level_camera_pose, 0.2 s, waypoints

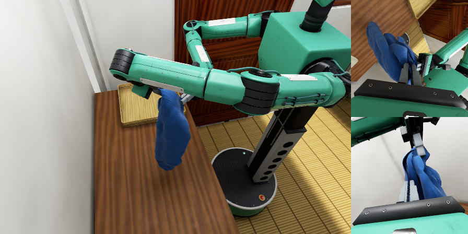R 30 574 597, -60 -6 -80, -79 25 57, 4. L -50 520 593, 47 81 36, 43 -57 71, 8. Base. Camera 1944, 1 75 67, 100 -1 0
R507644399440494420421525557004 L488630398547581536543443571008 B500500500

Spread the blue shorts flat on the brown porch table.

R507644399440494420422525557004 L488630398547580536542443571004
